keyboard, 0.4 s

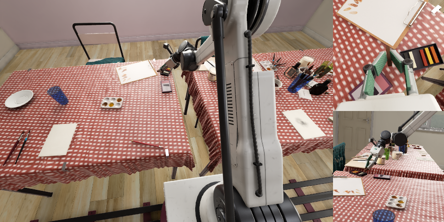R -38 599 795, -61 74 29, 44 0 90, 9. Camera 670, 0 80 60, 100 0 0

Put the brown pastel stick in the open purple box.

> d31 f14 w43 k1 q4 l2 x2
